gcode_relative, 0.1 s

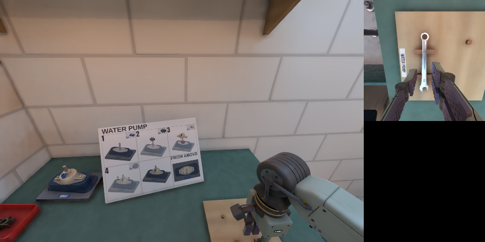R 444 -215 81, 0 -1 -100, 100 2 0, 26. Base. Camera 248 -3 544, 90 -3 -44, -4 -100 0

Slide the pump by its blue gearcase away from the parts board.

M100 (base) 0.0 0.0 0.6
